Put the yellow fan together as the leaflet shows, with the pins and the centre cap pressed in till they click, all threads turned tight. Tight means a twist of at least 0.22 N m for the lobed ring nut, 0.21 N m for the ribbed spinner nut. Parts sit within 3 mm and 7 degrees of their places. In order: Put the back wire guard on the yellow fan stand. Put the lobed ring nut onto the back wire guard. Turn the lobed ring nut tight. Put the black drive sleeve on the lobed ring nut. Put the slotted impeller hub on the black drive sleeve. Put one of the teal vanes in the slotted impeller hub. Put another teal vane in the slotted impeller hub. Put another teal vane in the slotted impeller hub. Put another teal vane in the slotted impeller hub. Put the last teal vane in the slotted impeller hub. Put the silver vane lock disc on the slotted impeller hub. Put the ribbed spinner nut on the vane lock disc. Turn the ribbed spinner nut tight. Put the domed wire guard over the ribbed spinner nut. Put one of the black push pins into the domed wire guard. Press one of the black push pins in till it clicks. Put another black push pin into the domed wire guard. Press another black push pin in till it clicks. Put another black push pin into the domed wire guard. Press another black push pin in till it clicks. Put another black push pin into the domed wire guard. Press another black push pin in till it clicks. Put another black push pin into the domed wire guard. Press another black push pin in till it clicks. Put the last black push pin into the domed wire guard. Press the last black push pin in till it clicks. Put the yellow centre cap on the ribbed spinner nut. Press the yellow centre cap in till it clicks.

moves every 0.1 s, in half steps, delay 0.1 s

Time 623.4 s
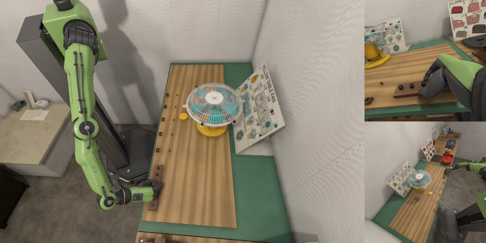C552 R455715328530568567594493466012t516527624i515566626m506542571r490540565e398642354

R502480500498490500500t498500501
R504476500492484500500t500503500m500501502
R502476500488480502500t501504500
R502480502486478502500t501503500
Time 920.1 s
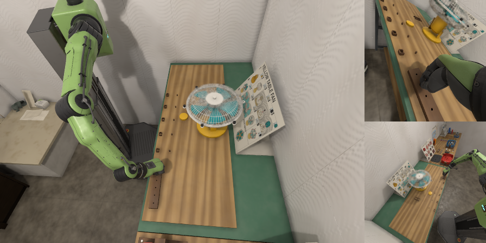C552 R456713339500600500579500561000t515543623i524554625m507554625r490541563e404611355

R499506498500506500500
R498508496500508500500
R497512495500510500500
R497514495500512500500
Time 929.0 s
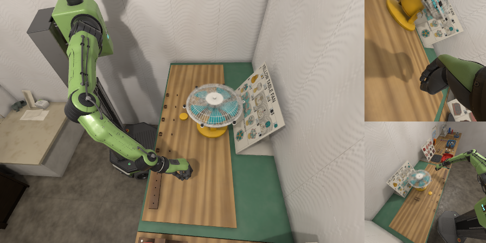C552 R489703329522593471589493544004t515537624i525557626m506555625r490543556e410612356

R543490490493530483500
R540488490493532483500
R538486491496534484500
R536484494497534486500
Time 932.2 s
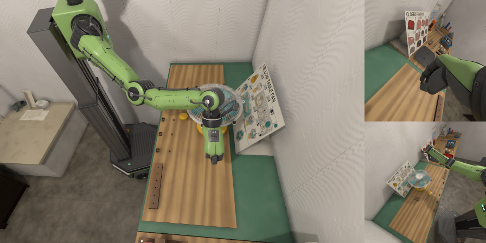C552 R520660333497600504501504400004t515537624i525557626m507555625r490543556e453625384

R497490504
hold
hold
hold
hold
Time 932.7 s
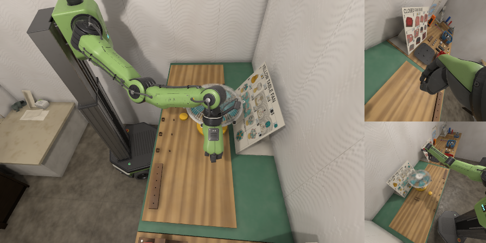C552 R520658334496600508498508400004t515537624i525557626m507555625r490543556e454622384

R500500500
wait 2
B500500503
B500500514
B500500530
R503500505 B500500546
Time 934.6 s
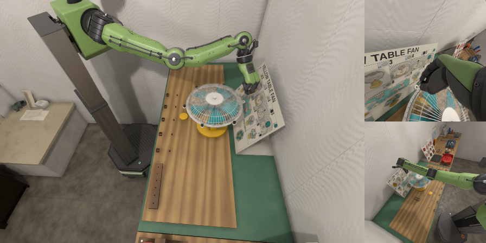C552 R566658415493600505542508410004t515537624i525557626m507555625r490543556e485622432

R500500500
Rt501510497i497491497m500498500
hold
hold
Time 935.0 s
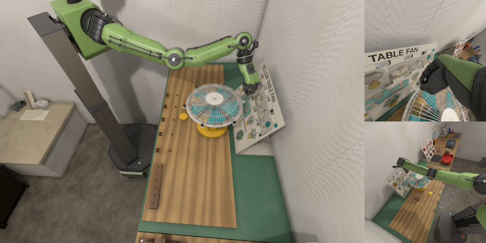C552 R566658415493600506542508410004t515537624i524557626m507555625r490543556e485622432

hold
R498504496500502500500
R496510492500506500500
R496518492500506500500
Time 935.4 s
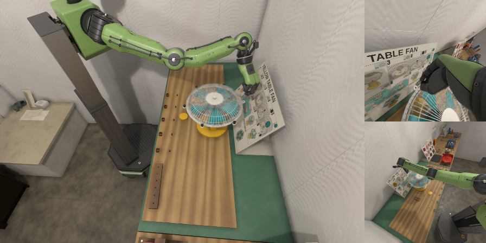C552 R566659414493600506541508409004t515537624i524557626m507555626r490543556e485622432

R498524496500504500500
R500524500
R500518500
R498510500
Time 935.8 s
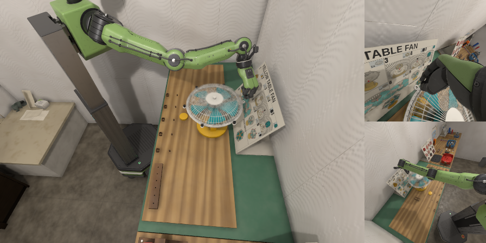C552 R565663413493600506539508408004t515537624i524557626m507555626r490543556e485623432

hold
hold
hold
R500506504500502500500
R498512504500504498500t503510497m499497498
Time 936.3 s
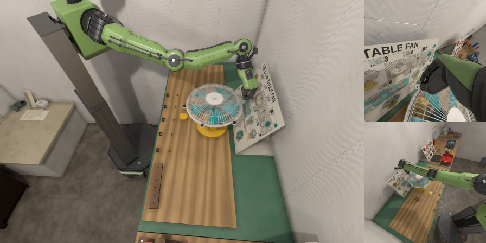C552 R565664413493600506538508408004t515537624i524557626m507555626r490543556e484624432

R498516504
R500516504
R500514502
R500510500
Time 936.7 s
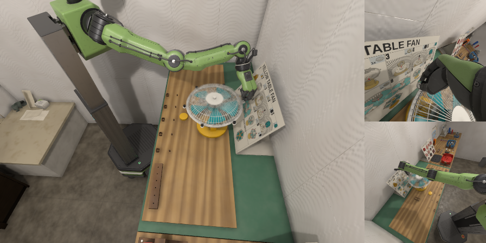C552 R565668414494600506537508407004t515537624i524557626m506554625r490543556e484625433

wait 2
R498500500
hold
Rt501510497m500499500
R500502500
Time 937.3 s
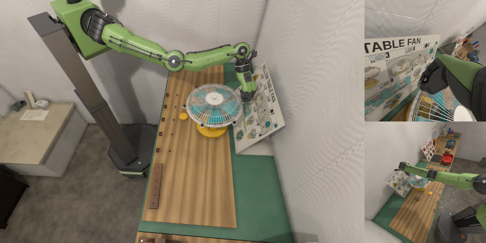C552 R565669414494600506537507407004t515537624i524557626m506554625r490543556e484626433

R500504500
R500506502
R498508502
R498506500
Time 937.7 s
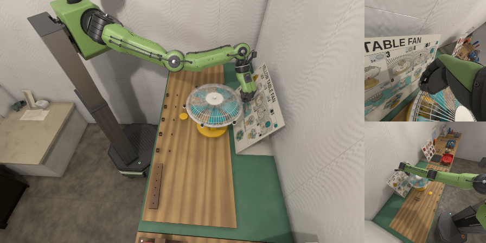C552 R565670414494600506537507407004t514537624i524557626m506555626r490543556e484626433

hold
Ri499492497m500497498
Rt502507498i499494497m501498498
Ri499494498r500500501
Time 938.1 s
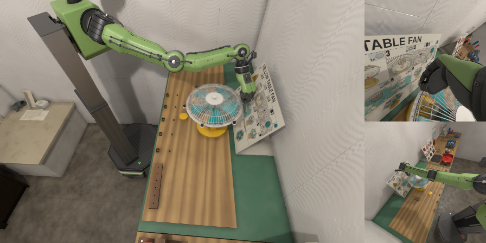C552 R565671414494600506537507407003t514537624i524556626m506555625r490543556e484626433

Rm500498499
hold
R500500502
hold
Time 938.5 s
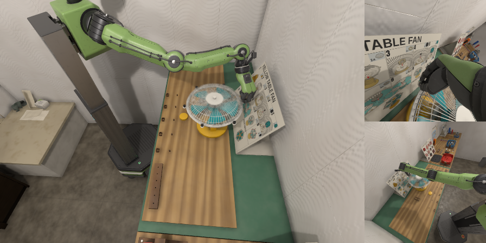C552 R565671414494600506537507407004t514537624i524557626m506556625r490543557e484626433

hold
Ri498493497
Rt502508498m500497499
hold
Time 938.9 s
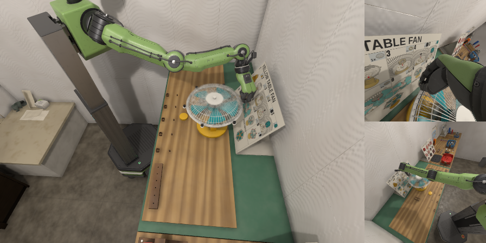C552 R565671414494600506537507407004t514537624i524556626m506555625r490543557e484626433

R500502500
R500504500
R500506502t502509497r500500499
R500506502t502510497i498493498
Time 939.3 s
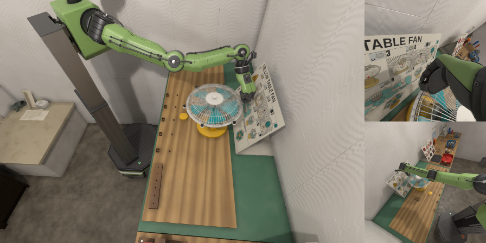C552 R565671414494600506537507407004t514537624i524556625m506555625r490543557e484626433

Ri498492498m500497499
hold
hold
R500502500
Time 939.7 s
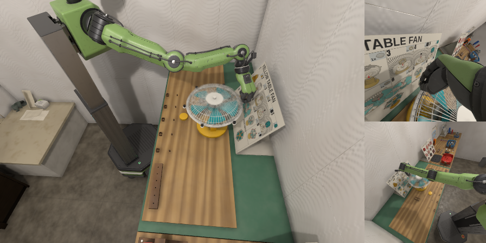C552 R565671414494600506537507407004t514537624i524556626m506555625r490543556e484626433

R500500500
R502500500
hold
hold
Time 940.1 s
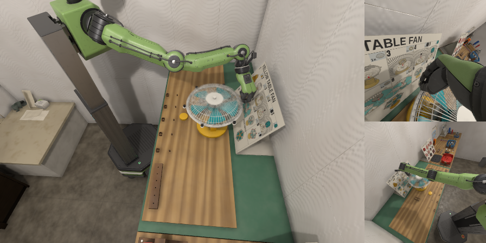C552 R565671414494600506537508407004t514537624i524556626m506555625r490543556e484626433

R500502502
R500504500
R500506500
R500508500
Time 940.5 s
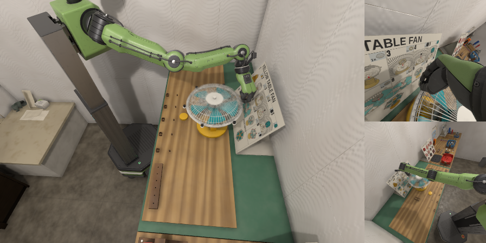C552 R565671414494600506537507407004t514537624i524556626m506555625r490543556e484626433

R500508502500500502500
hold
hold
R500506500t503512496i498491496
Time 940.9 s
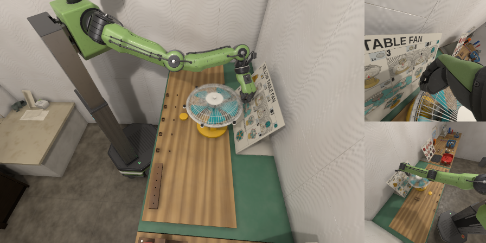C552 R565671414494600506537508407003t514537624i524556626m506555625r490543556e484626434

R500506498t503513496m500496498
hold
R500506498
Rm500497499
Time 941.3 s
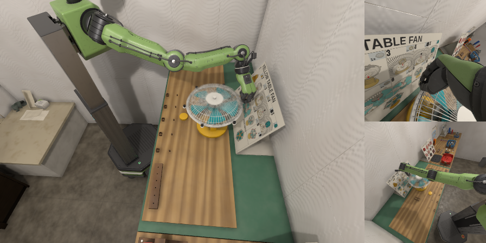C552 R565671414494600506537508407003t515537624i524556626m506554625r490543556e484626433

hold
hold
R500508498502502502500t503516494i498489496m500495498
R500508498504506502500t503517494
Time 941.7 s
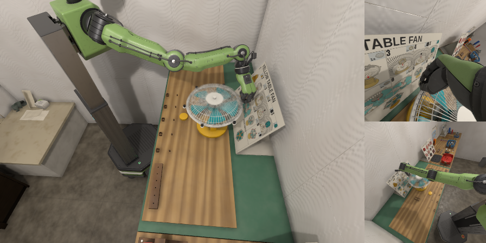C552 R565671414494600506537508407003t515537624i524556626m506554625r490543556e484626433

R500508498506508500500
R500508500506510500500
R500510500506510500500
R500510500504510500500
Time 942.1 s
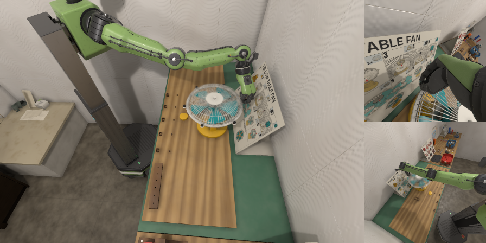C552 R565671414495599511531512406002t515538624i525556626m506554625r490543556e485624434

R500510500504506500500
R500510500502504502500
hold
hold
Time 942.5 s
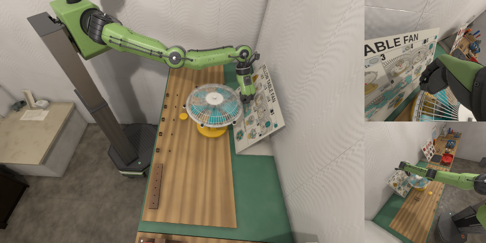C552 R565672414495599513528514405002t515538624i525556626m506554625r490543556e486622435

R502512500500496502500
R502512500498490504500
R504512500498484504500
R504512500496482504500
